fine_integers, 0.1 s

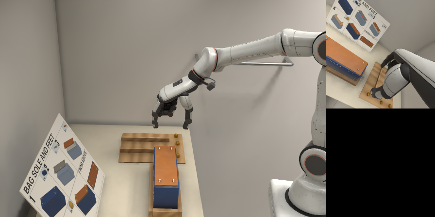R 568 -176 178, 1 0 -100, 99 17 1, 60, tips 21 12 176, 21 125 178, 9 62 105, -14 57 94, -31 55 84. Base. Camera 431 1058 862, 12 -89 -45, -99 -16 4
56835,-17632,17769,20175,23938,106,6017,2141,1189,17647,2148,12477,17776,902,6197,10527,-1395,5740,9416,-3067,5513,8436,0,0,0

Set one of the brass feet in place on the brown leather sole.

55382,-21924,15883,20212,23956,-47,4573,2143,2231,17347,2149,11189,17534,905,6196,10515,-1398,5745,9411,-3038,5505,8438,-17,0,0
